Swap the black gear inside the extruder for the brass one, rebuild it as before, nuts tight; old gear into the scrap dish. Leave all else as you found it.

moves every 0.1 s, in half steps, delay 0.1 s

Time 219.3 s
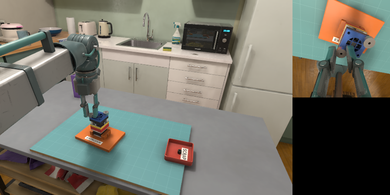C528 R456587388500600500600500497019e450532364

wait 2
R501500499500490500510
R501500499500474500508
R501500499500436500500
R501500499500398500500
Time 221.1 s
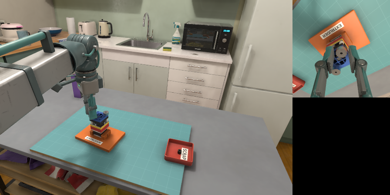C528 R456587388500600500427500569027e450533364

R500500500500352500500
R500500500500352500500
R500500500500352500500
R500500500500352500500
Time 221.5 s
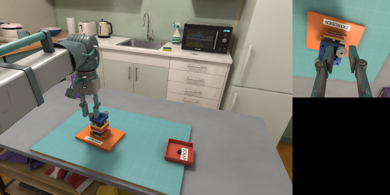C528 R456587388500600500400500494027e450533364

R500500500500352500500
R500500500500352500500
R500500500500350500500
R500500500500350500500
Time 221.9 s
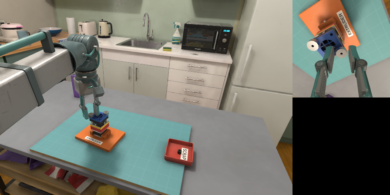C528 R456587388500600500437500422027e450533364

R500500500500352500500
R500500500500352500500
R500500500500352500500
R500500500500352500500
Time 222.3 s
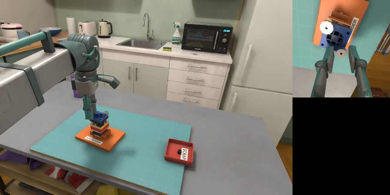C528 R456587388500600500504500400027e450533364

R500500500500352500500
R500500500500360500500
R500500500500398500500
R500500500500442500500
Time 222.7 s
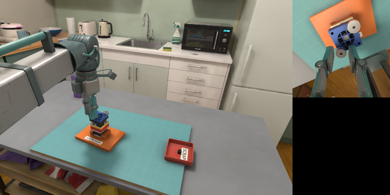C528 R456587388500600500581500441027e450533364

hold
hold
hold
hold
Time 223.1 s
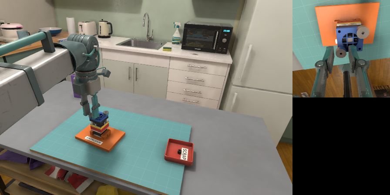C528 R456587388500600500590500456027e450533364

hold
R500500500500500500487
hold
hold
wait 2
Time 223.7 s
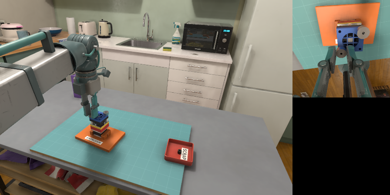C528 R456587388500600500590500456020e450533364

hold
R500500500500524500493
R500500500500568500504
R500500500500610500500
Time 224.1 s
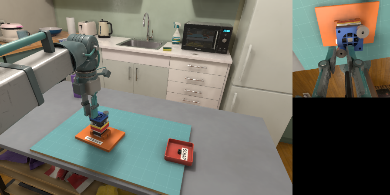C528 R456587388500600500584500445019e450533364

R500500500500636500500
R500500500500646500500
R500500500500648500500
R500500500500650500500
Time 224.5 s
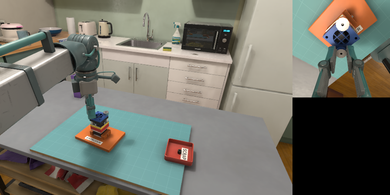C528 R456587388500600500521500402019e450533364

R500500500500650500500
R500500500500650500500
R500500500500650500500
R500500500500652500500
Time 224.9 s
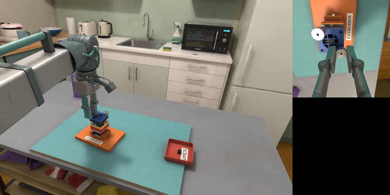C528 R456587388500600500451500413019e450533364

R500500500500652500500
R500500500500650500500
R500500500500650500500
R501500501500650500500
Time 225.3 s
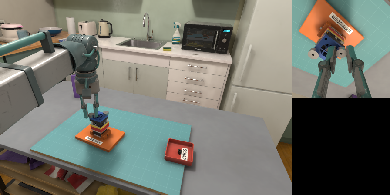C528 R456587388500600500401500489019e450533363

R501500501500650500500
R501500501500652500500
R501500501500652500500
R501500501500650500500
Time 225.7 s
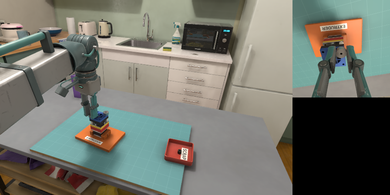C528 R456587388500600500425500566019e450533364

R501500501500650500500
R501500501500650500500
R501500501500652500500
R501500501500652500500
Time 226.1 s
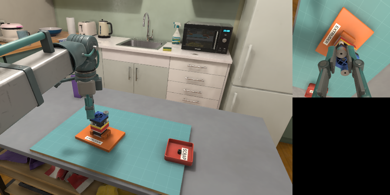C528 R456587388500600500499500600019e450533364

R501500501500650500500
R503500500500650500500
R503500500500650500500
R501500499500652500500
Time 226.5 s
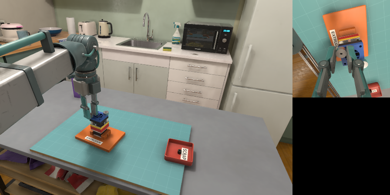C528 R456587388500600500574500568019e450533364

R501500499500652500500
R501500499500626500500
R501500499500580500500
R501500499500540500500
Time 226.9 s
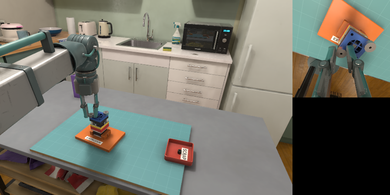C528 R456587388500600500600500507019e450533364

hold
hold
hold
hold
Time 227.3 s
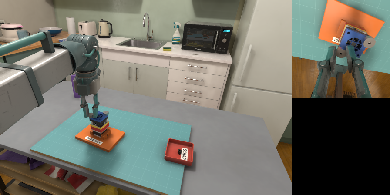C528 R456587388500600500600500496019e450533364

R500500500500488500510
R500500500500474500508
R500500500500436500500
R500500500500398500500
R500500500500372500500
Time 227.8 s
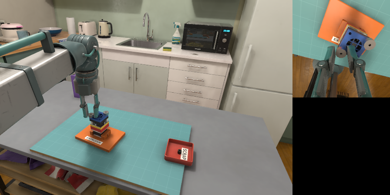C528 R456587388500600500600500509027e450533364

R500500500500358500500
R500500500500354500500
R500500500500352500500
R500500500500352500500
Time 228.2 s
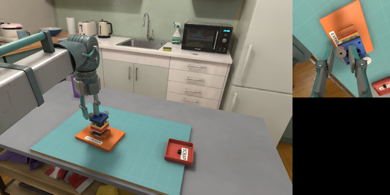C528 R456587388500600500559500581027e450533364

R500500500500352500500
R500500500500352500500
R500500500500352500500
R500500500500352500500
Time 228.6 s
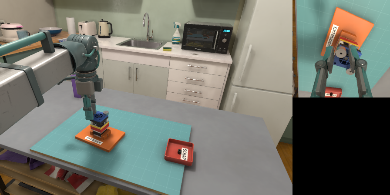C528 R456587388500600500481500598027e450533364

R500500500500352500500
R500500500500352500500
R500500500500352500500
R500500500500352500500
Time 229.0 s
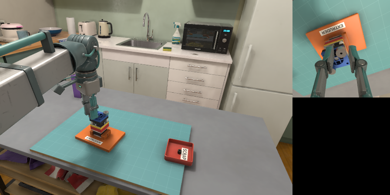C528 R456587388500600500415500553027e450533364

R500500500500352500500
R500500500500352500500
R500500500500352500500
R500500500500352500500
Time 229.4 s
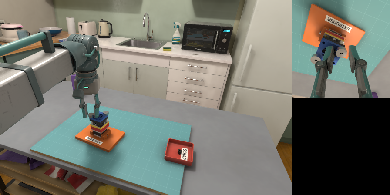C528 R456587388500600500404500473027e450533364

R500500500500354500500
R500500500500354500500
R500500500500352500500
R500500500500352500500
